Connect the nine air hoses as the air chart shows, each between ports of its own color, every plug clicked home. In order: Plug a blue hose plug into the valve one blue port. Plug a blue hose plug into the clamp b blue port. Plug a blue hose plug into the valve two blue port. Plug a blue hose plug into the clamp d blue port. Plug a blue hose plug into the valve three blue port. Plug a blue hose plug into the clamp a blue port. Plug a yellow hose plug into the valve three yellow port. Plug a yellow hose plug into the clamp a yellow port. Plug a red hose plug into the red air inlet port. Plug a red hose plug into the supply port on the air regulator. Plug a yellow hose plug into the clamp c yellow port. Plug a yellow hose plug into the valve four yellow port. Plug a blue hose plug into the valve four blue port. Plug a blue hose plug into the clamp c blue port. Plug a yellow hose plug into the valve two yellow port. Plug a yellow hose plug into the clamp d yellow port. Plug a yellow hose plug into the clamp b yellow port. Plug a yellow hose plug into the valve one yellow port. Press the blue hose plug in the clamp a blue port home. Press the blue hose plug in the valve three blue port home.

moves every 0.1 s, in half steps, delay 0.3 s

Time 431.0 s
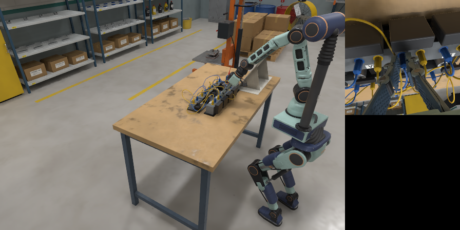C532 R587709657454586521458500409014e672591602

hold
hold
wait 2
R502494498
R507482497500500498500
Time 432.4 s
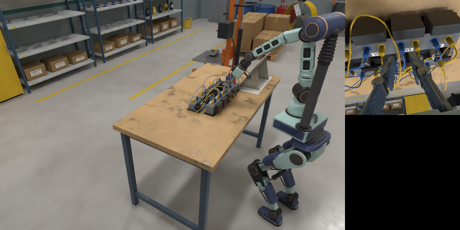C532 R592693654456587520459500409029e686588597

R560462451485500467500
R555470456486500470500
R544480466490500476500
R528488478492500485500
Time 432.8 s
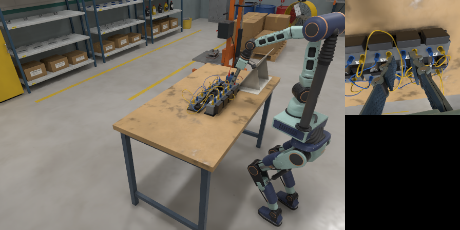C532 R602680647475596512459501409029e693587596

R514494488495500491500
hold
hold
hold
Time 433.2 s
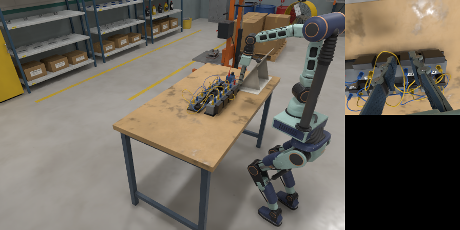C532 R612675639491599505459501409029e694587596

hold
hold
hold
hold
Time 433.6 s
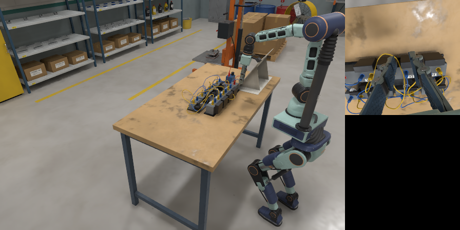C532 R613674639493600504459501409029e694587596

hold
hold
hold
hold
